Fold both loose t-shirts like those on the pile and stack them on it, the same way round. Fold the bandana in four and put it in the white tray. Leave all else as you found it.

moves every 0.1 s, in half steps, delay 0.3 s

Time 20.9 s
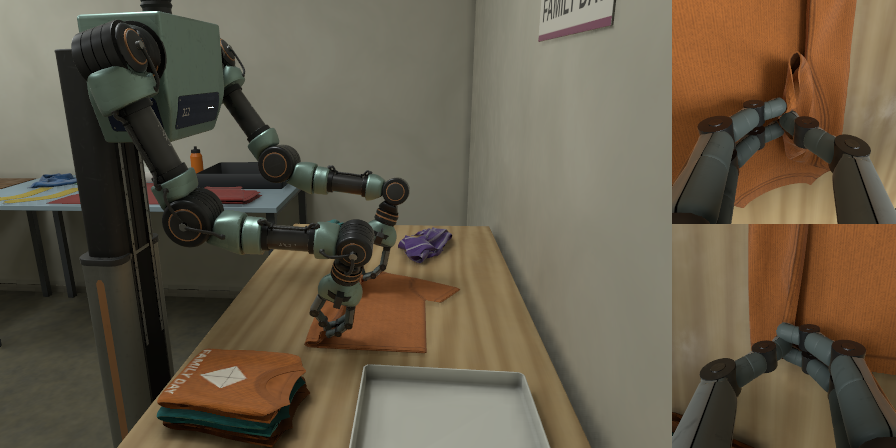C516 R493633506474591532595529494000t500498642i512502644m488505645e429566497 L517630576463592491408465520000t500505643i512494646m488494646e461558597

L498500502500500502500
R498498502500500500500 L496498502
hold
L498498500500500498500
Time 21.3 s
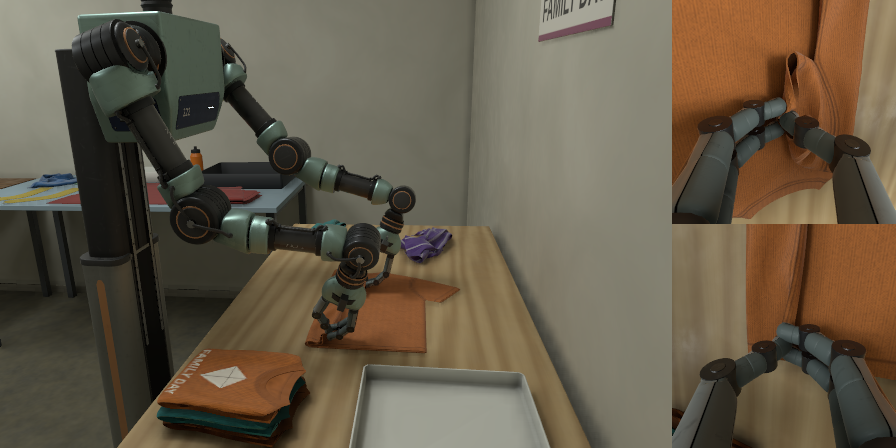C516 R494634506470590531594533495000t500498642i512502644m488505645e433564496 L518634576460591492410462520000t500505643i512494646m488494646e468552597

hold
hold
R498498500
hold
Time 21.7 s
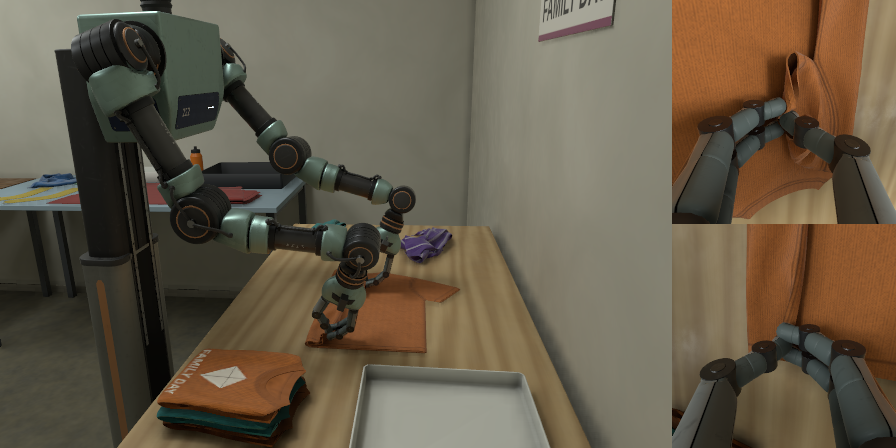C516 R493634506470590531594533495000t500498642i512502644m488505645e433564496 L518634576460591492410462520000t500505643i512494646m488494646e469552597

hold
L496496502
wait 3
R502498500 L506498499500500498500
R504500498 L512498497500500496500
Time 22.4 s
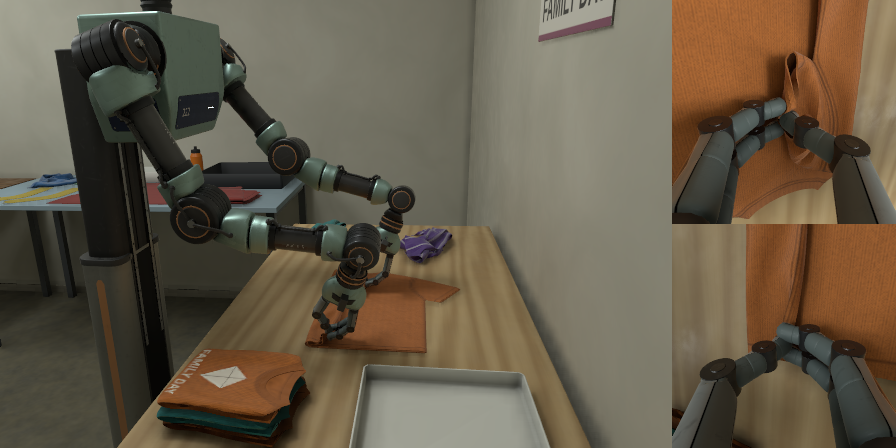C516 R494634506470590531594533495000t500498642i512502644m488505645e433564496 L518634576460591492410462520000t500505643i512494646m488494646e468553597

R506500499 L514498498501500494500
R506500499498500500500 L514500498501498494500
R506498501 L514500498501498494500
R506498501 L514498498501500494500
R506498499 L514498498501500494500
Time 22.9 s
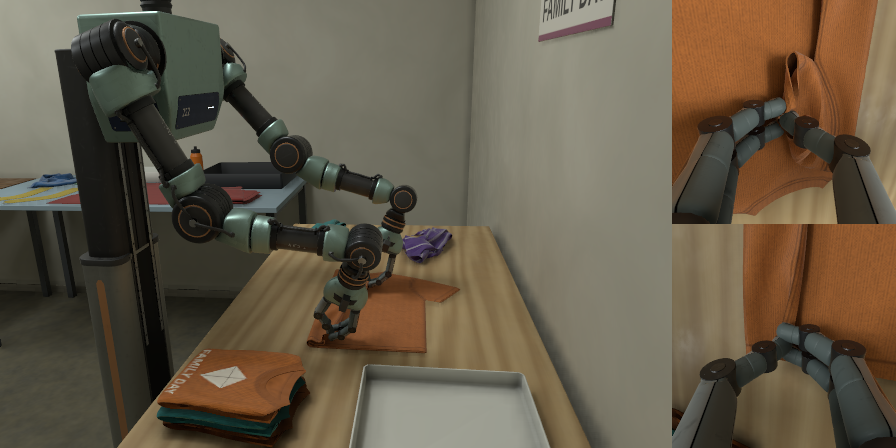C516 R495634506470590531594533495000t500498642i512502644m488505645e434564496 L520634575462592493409464520000t500505643i512494646m488494646e469551596

R504498498 L514498498501498494500
R504500498498500500500 L516500498501498494500
R504500498 L512500497501500494500
R504498500 L508498499
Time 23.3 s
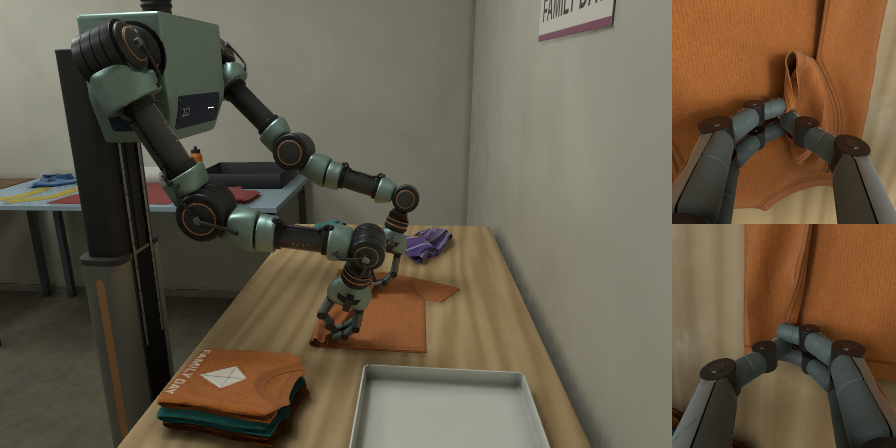C516 R496634506470591530594533495000t500498642i512502644m488505645e436563496 L524634575466594493407467519000t500505643i512494646m488494646e472549596

L500496500500500498500
hold
hold
hold
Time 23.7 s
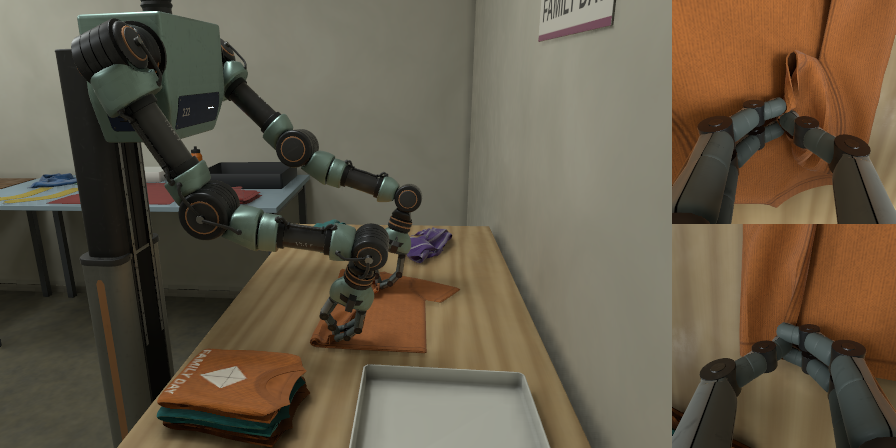C516 R498634506470591529594533495000t500498642i512502644m488505645e438562496 L527635574469595493406471518000t500505643i512494646m488494646e474547595

hold
L492498501
R496498500 L488498503
L484500502500500502500
L482498502
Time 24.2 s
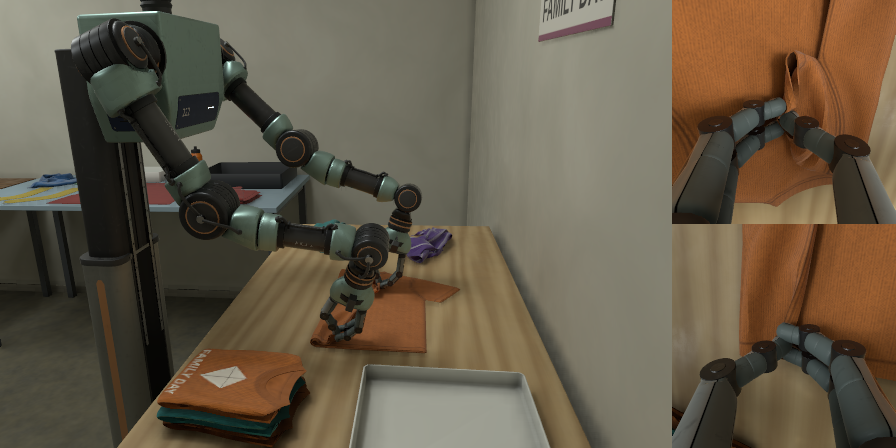C516 R498634506470591529594533495000t500498642i512502644m488505645e438562496 L527635574469595493406471518000t500505643i512494646m488494646e474547595

R498498502 L484498502
L484500502502500502500
R496498502 L486500502
L486498502
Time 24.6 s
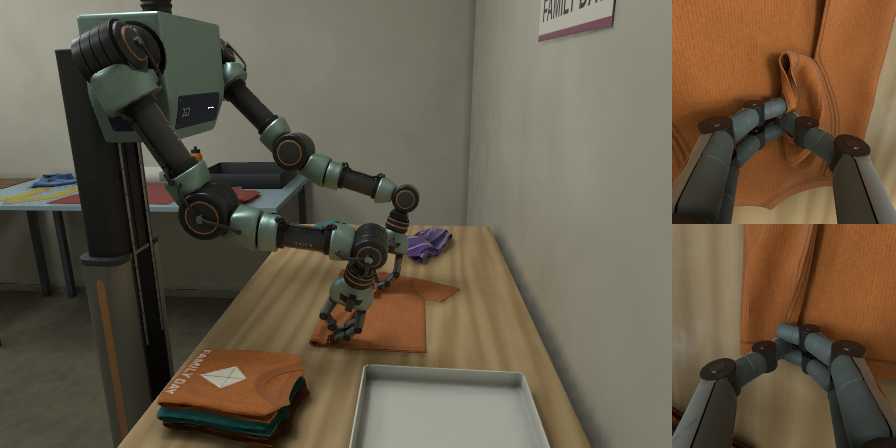C516 R497634506470591529594533495000t500498642i512502644m488505645e437562496 L525635575468595493406470518000t500505643i512494646m488494646e471550596

L488498503
hold
hold
hold
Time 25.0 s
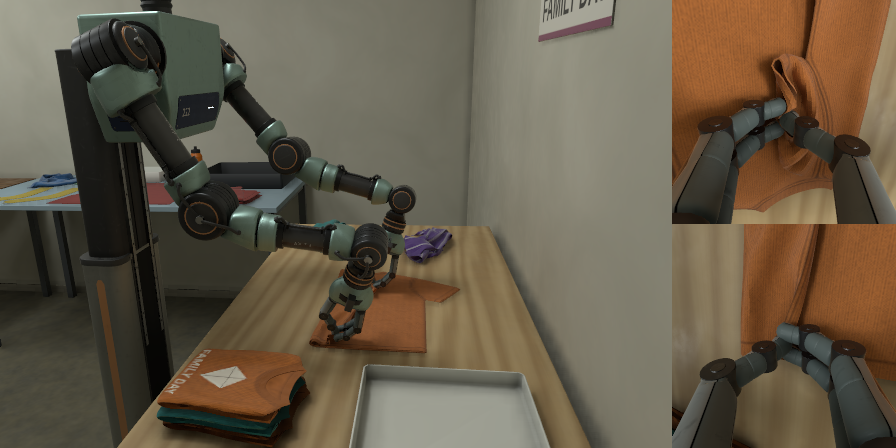C516 R497634506470591529594533495000t500498642i512502644m488505645e437562496 L522635575468594494407469518000t500505643i512494646m488494646e468553596

L500498500
R500498500t500501500i500499500m500497499 Lt500497498i500504498m500504498
R502496500t500494502i500506501m500503500 L502496500t500504501i500498500m500498500
R502496498t500490503i500509502m500506501 L502496500t500508502i500495501m500495501
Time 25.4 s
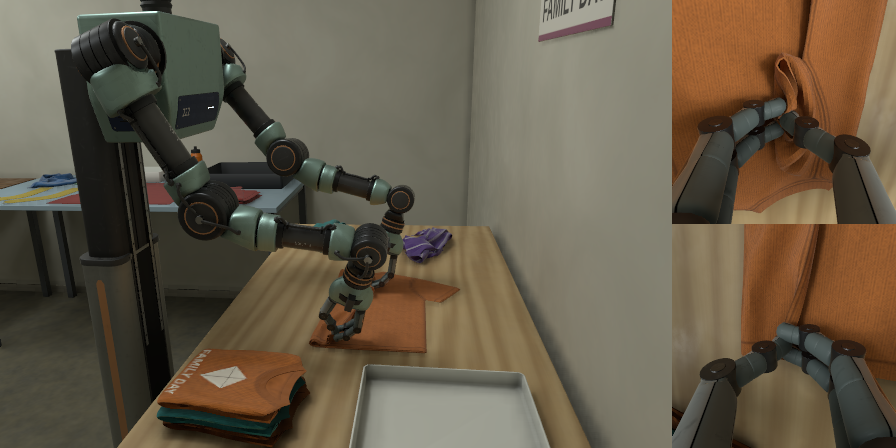C516 R497634506470591529594533495000t500498642i512502644m488505645e437562496 L522635575467594494407469518000t500505643i512494646m488494646e467553596

R502496498t500486503i500512502m500510501 L504494500t500512502i500490501m500490501
R504496498t500492502i500507502m500506501 L504496500t500508502i500493501m500493501
R504496500t500492501i500508501m500507501 L504496500t500508500i500492500m500492500
R504496500i500505500m500504500 L504494498t500503500i500496500m500496500
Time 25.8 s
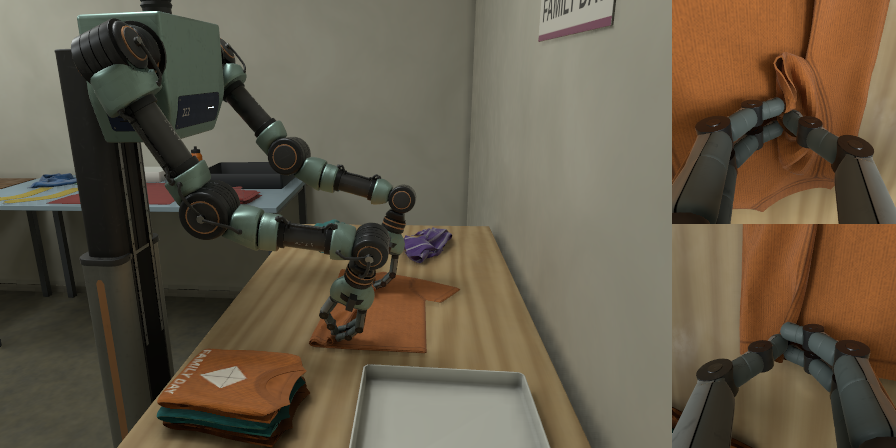C516 R498634506470591529594533495000t500492644i512507645m488508646e438562496 L522635575468594494407469518002t500510645i512491646m488491646e468552596

R504494500498500500500t500494500i500506500m500506500 L506492499500500498500t500505500i500494500m500494500
R506492499496502498500t500497500m500503500 L506492499500500496500i500496500m500496500
R506490499496502496500t500495500i500505500m500505500 L506492499501500494500t500506500i500495500m500495500
R506490499496502496500m500504500 L508490499t500504500
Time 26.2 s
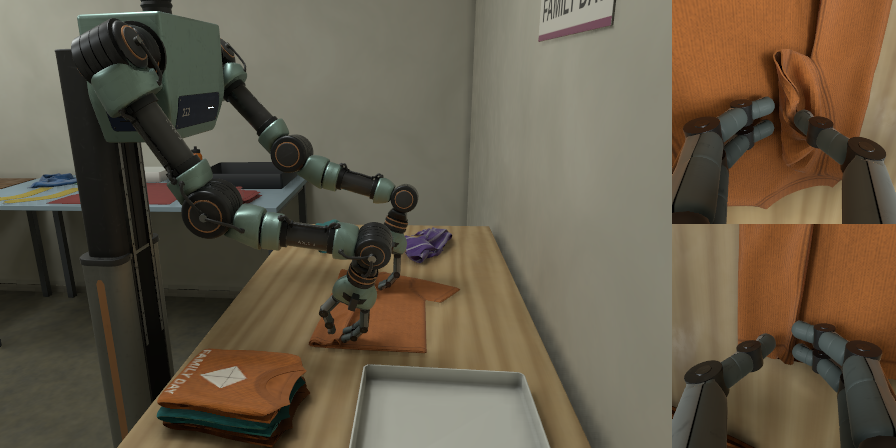C516 R499634505470591529594533495016t500483645i512516647m488516647e439561496 L524634575467594494407469518018t500518645i512483647m488483647e470551596

R508488499496500496500t500495500i500505500m500505500 L510488499500500496500t500505500i500495500m500495500
R510488499496500496500 L514486498501500494500
R512486499496502496500t500495500i500505500m500505500 L512488497501500494500t500505500i500495500m500495500
R512486499496502496500 L512486497501498494500i500496500m500496500
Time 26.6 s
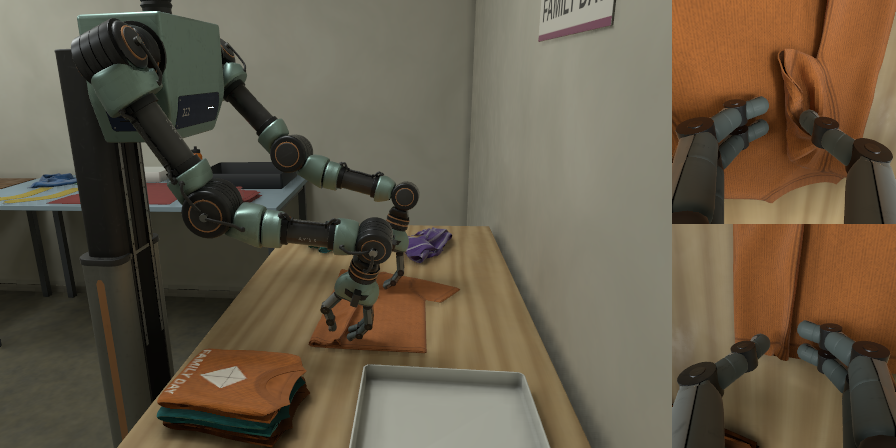C516 R501632505473592527595530493025t500478645i512521647m488521647e439561496 L526633574470595494406472518028t500523646i512478647m488478647e470551595

R514486498497502492500 L514484498501498490500
R516484498497502490500t500499500 L516482498501500488500
R518482498497502490500 L518480498501500486500
R521482496497502490500 L521478496502498484500
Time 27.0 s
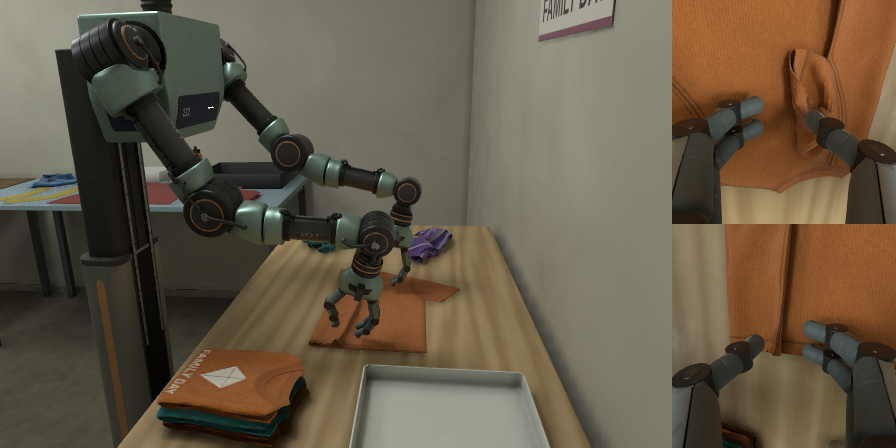C516 R504630505476594525596527491035t500473646i512525647m488525647e439561497 L530631574475597494404476517038t500528646i512473647m488473647e470550595

R523480496497502490500 L521478496501498486500
R525480497497502490500 L525476497501500486500
R528478497497502490500 L527474495501500486500
R529478495497502490500 L525476495503500486500
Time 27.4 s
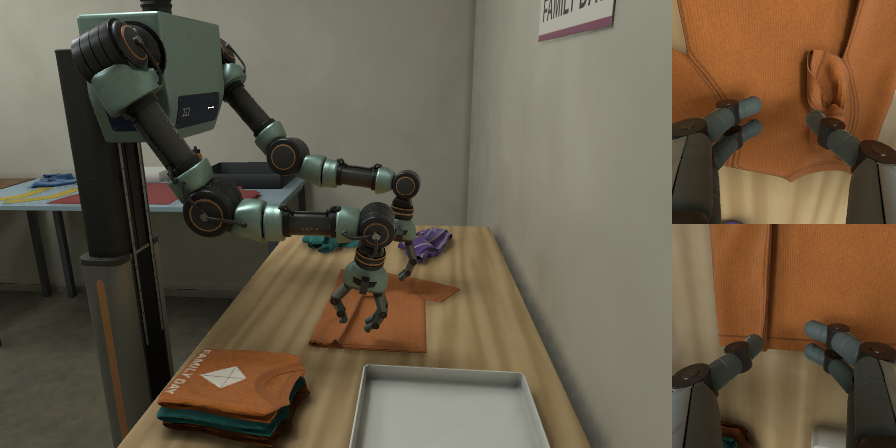C516 R509627504483596523597519489036t500473646i512526647m488526647e439561498 L534627573485599495402485516040t500529646i512472647m488472647e468552594

R516484498 L514484498503498490500
hold
L498498502500500500500
hold
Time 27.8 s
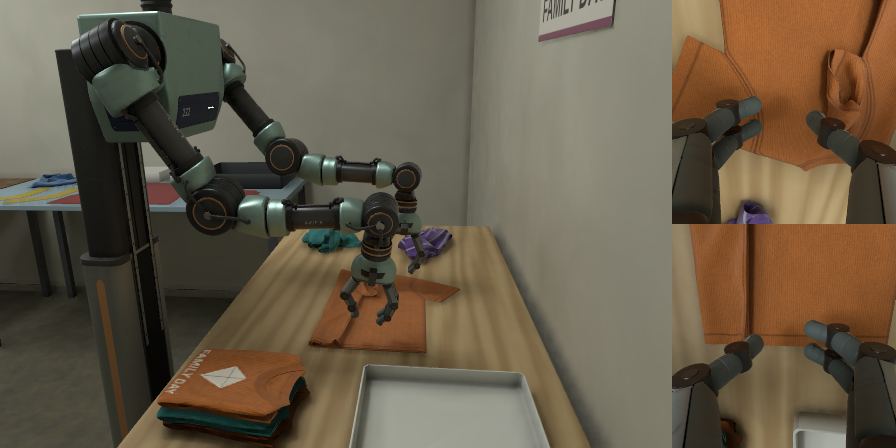C516 R515623503491597521598512487036t500473646i512526647m488526647e440560498 L540623572494600497401494516040t500529646i512472647m488472647e467553593

hold
L472500501494494495500t500499500i500501500m500501500
L444500500489488491500t500495499i500504499m500504499
R498498500 L425500502485486488500t500497500i500503500m500503500
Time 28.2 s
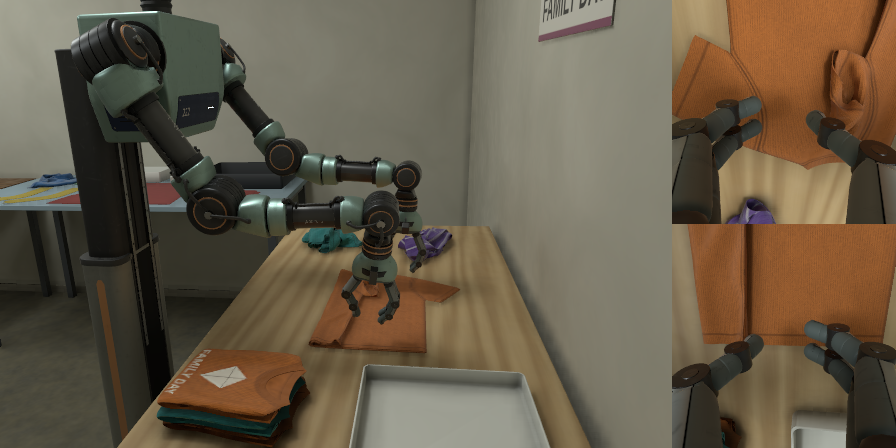C516 R515622503491597521598512487036t500473646i512526647m488526647e441560498 L540622572494600497401495515040t500529646i512472647m488472647e467552593

L432498501487486489500t500494499i500505499m500505499
L436502501487486491500t500498500i500502500m500503500
L444504500487486491500t500495499i500504499m500504499
L450506501487486489500t500488497i500509498m500509498
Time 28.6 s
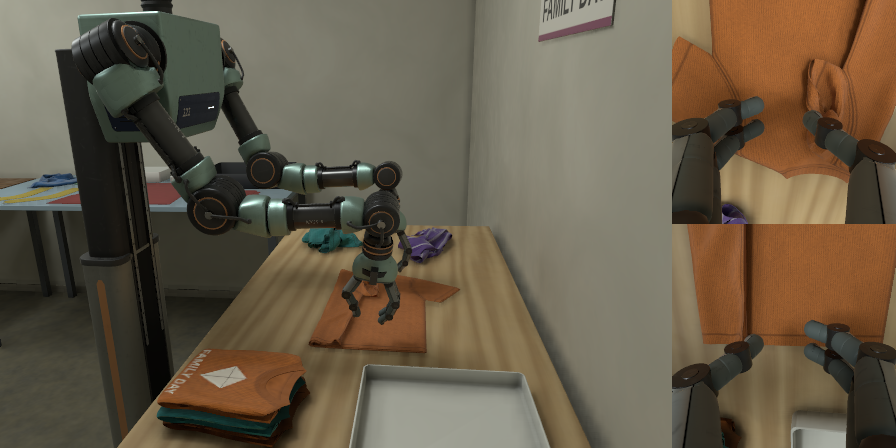C516 R515623503491597521598512487036t500473646i512526647m488526647e441560498 L530622572501599489400502508034t500526645i512475646m488475646e454561594

L454506501487486489500t500499500i500500501m500500501
L458504501485486490500t500495499i500504500m500504500
L464504502485486490500t500502502i500500501m500500501
L470508503487486489500t500498500
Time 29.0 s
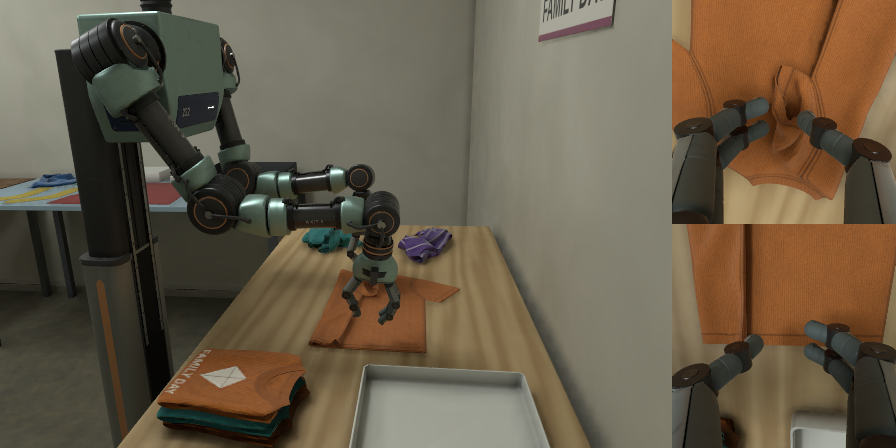C516 R515623503491597521598512487036t500473646i512526647m488526647e441560498 L519624572511598481401510497020t500518644i512481645m488481645e436568596

L478508502489486491500t500492498i500507498m500507498
L484510502493492493500t500499500i500501500m500501500
L488512501t500495499i500505499m500505499
L488516501t500506502i500498501m500497501
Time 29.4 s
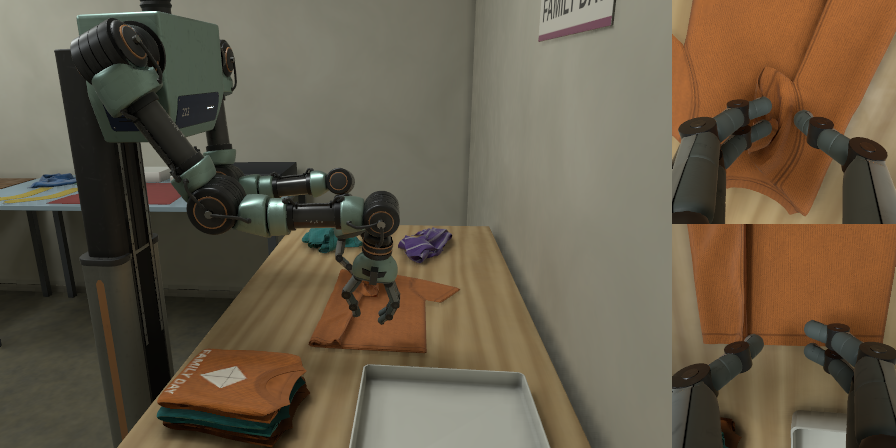C516 R515623503491597521598512487036t500473646i512526647m488526647e441560498 L513625572520594473403517485019t500517645i512481646m488481646e423570599

L490520501i500498501
L492524501m500497501
L492526501
L494526501
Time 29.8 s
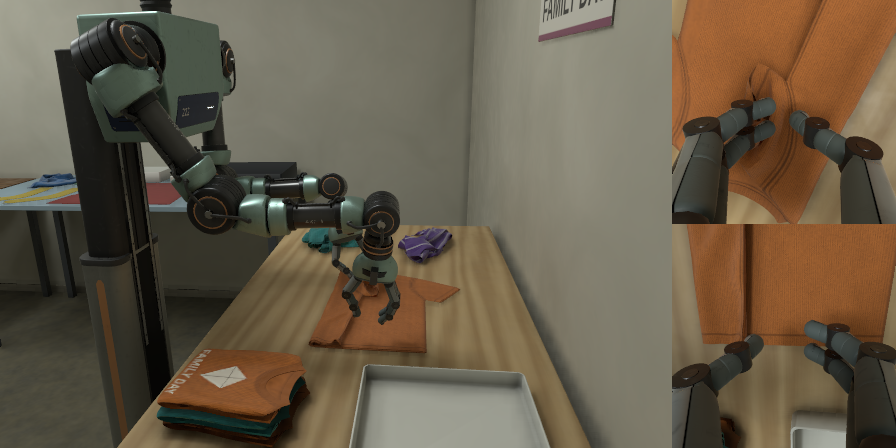C516 R515623503491597521598512487036t500473646i512526647m488526647e441560498 L510628572523593472403519483014t500515644i512484646m488484646e418570600

L496526502t500503500i500497500m500497500
L500516500
L504506500t500504500i500495500m500496500
L506500501t500504500i500496500m500496500
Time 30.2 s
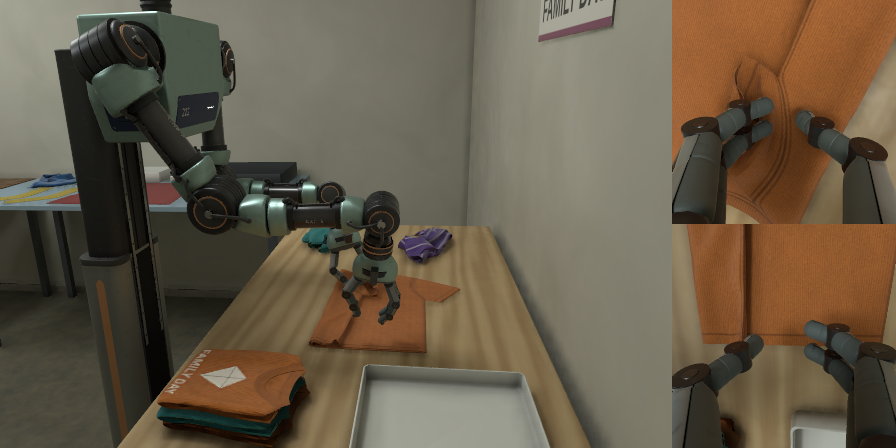C516 R515623503491597521598512487036t500473646i512526647m488526647e441560498 L509634573523593472403518483020t500519645i512482646m488482646e418570601

L506498503t500504500i500495500m500496500
L506496503t500505500i500495500m500495500
L506498503500500502500t500504500m500495500
L506498501500500504500t500505500i500495500m500494500
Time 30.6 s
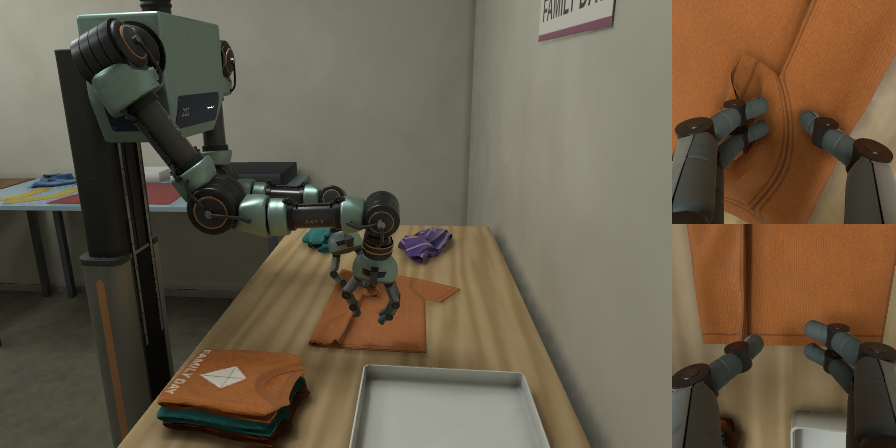C516 R515623503491597521598512487036t500473646i512526647m488526647e441560498 L510635573523593472403518483028t500523645i512478646m488478646e419570601

L506498501498500504500t500504500i500496500
L504498500498500504500t500505500i500494500m500495500
L506498503500500504500t500504500m500496500
L506498503t500506500i500494500m500494500
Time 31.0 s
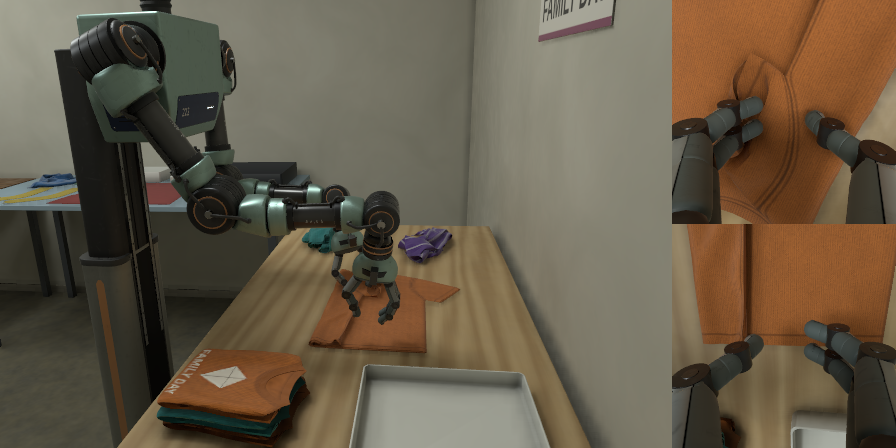C516 R515623503491597521598512487036t500473646i512526647m488526647e441560498 L512635573521593471403517483039t500529645i512473646m488472646e421570602

L506498501500500504500t500504500i500496500m500496500
L504498500t500506500i500494500m500494500
L506498501500500502500i500496500
L506498503500500502500t500506500i500494500m500494500
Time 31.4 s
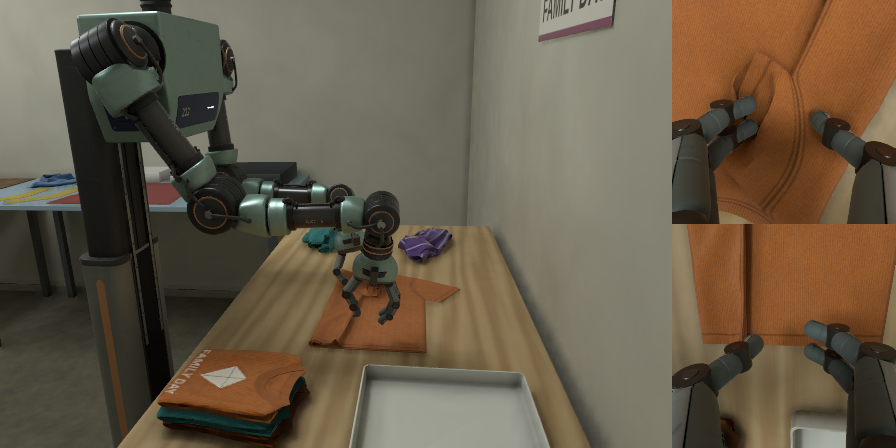C516 R515623503491597521598512487036t500473646i512526647m488526647e441560498 L513635573519594471403514483050t500534645i512467646m488467646e424570603

L506498503i500496500
L504498502500500502500t500506500i500494500m500494500
L504498500500500502500t500504500i500497500m500496500
L506498501t500506500i500494500m500494500
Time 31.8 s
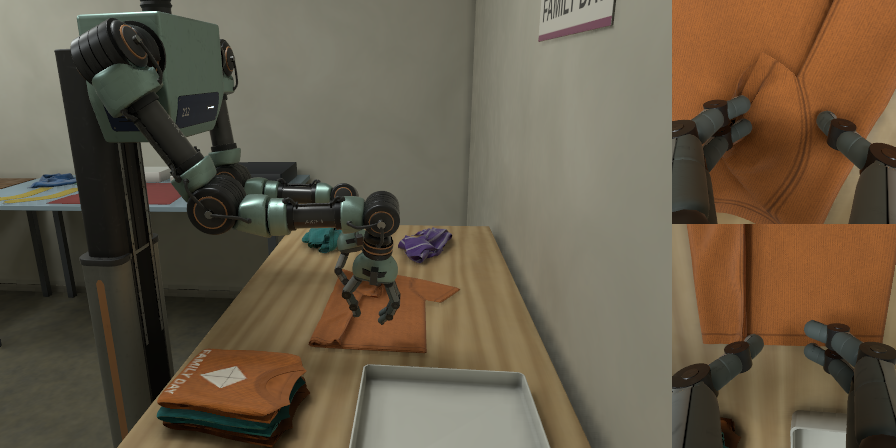C516 R515623503491597521598512487036t500473646i512526647m488526647e441560498 L515635574517594470402512483061t500539645i512462646m488462646e426570603

L506498501500500502500t500504500i500497500m500496500
L504498502t500506500i500493500m500493500
L504498502500500502500t500503500i500497500m500496500
L506498501t500506500i500493500m500493500
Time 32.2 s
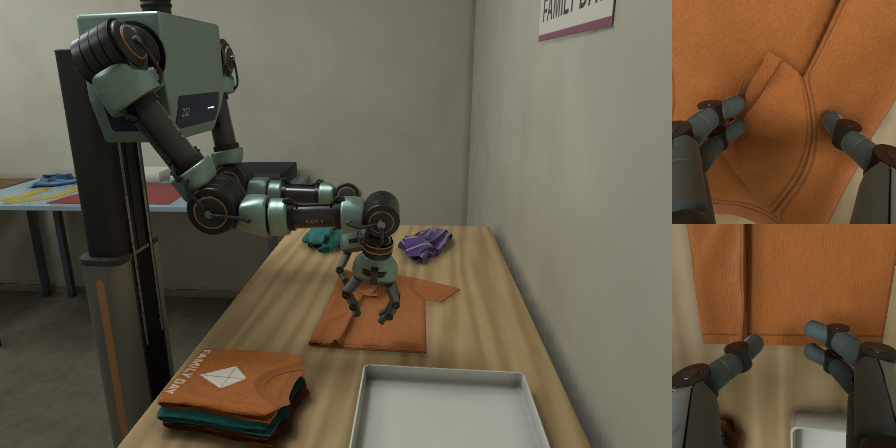C516 R515623503491597521598512487036t500473646i512526647m488526647e441560498 L516635574516594470402511483071t500545645i512456646m488457646e429570604

L506498501t500503500i500497500m500497500
L506498501t500507500i500493500m500493500
L504498500500500502500t500503500i500497500m500498500
L504498500t500507500i500493500m500493500
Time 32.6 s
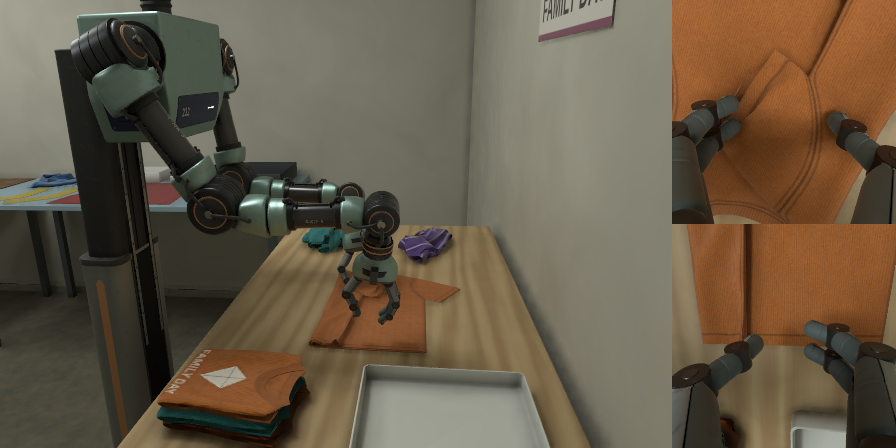C516 R515623503491597521598512487036t500473646i512526647m488526647e441560498 L518635574514594470402510483082t500550645i512451647m488451646e431570604

L506498503t500502500i500498500m500498500
L506498503t500507500i500493500m500493500
L506498501498500502500
hold
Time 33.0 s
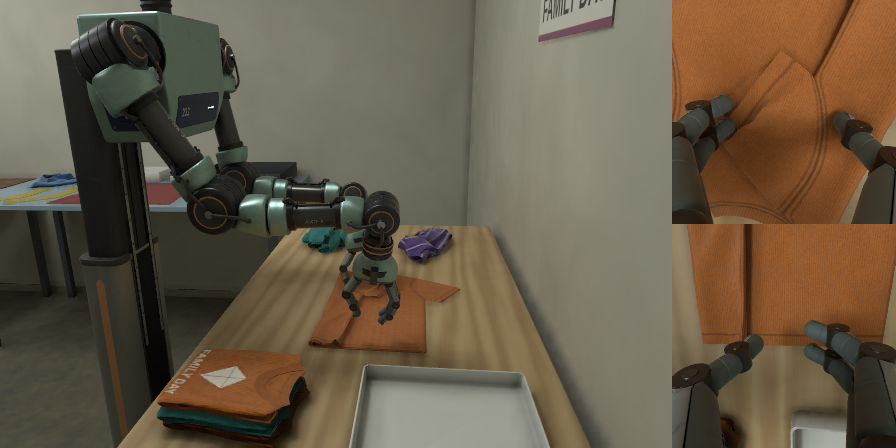C516 R515623503491597521598512487036t500473646i512526647m488526647e441560498 L519635574513594470402508483093t500556645i512445647m488446647e433569604

L500496502500500500500
L500484500
L504470500
L506462499
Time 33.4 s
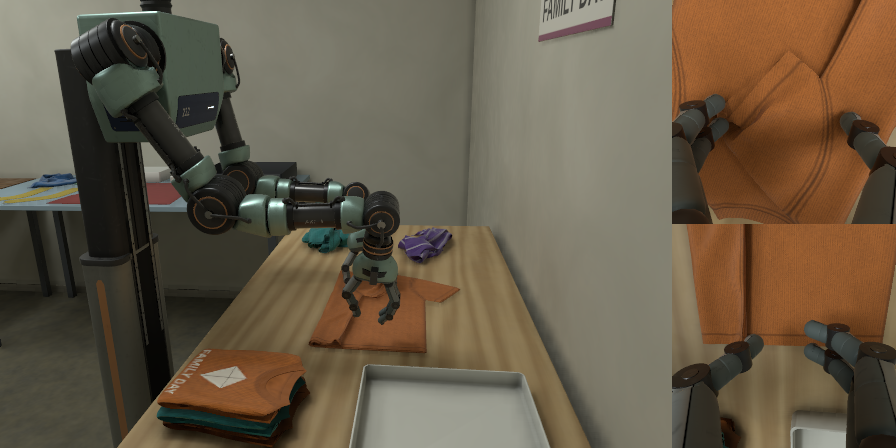C516 R515623503491597521598512487036t500473646i512526647m488526647e441560498 L520635574513594469402507483103t500561645i512440647m488440647e435569605

L508460499
L506462499
L506464499
L502478500
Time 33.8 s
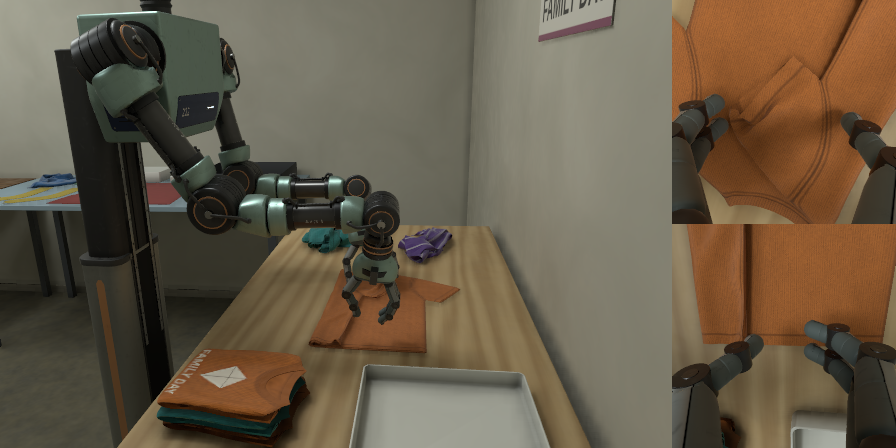C516 R515623503491597521598512487036t500473646i512526647m488526647e441560498 L521630574513594470402508483104t500561645i512440647m488440647e435569605

L500490500
hold
hold
hold
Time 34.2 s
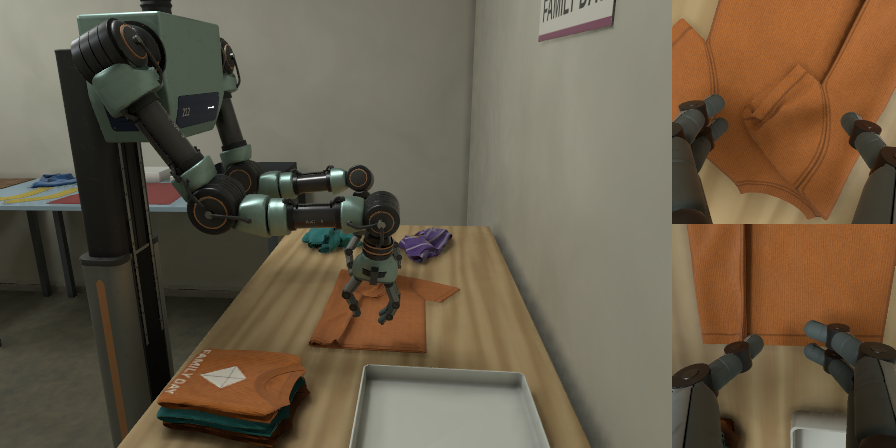C516 R515623503491597521598512487036t500473646i512526647m488526647e441560498 L522624574513594470402508483104t500561645i512440647m488440647e436569604

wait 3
B504499500
B515497500
B530494500
L506502497 B542492500
B549490501
B547491501
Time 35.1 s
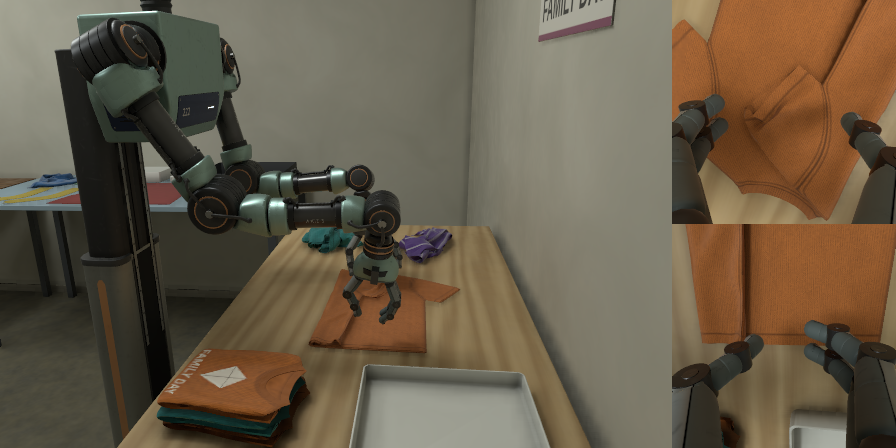C516 R516622503491597521599512487036t500473646i512526647m488526647e443560497 L524624574513594469402508483104t500561645i512440647m488440647e438569604

B538493500
B524496500
R483490506
hold
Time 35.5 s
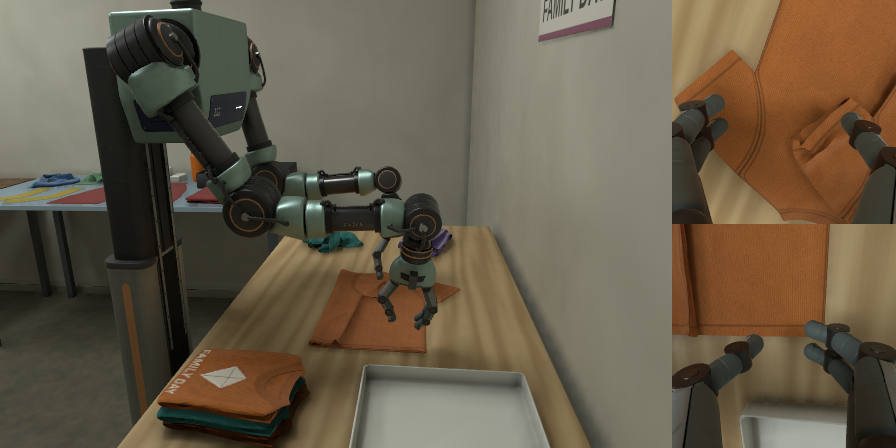C516 R536623496490597522598513488036t500473646i512526647m488526647e461560491 L543625567513594470402507482104t500561645i512440647m488440647e456569597

hold
hold
hold
hold
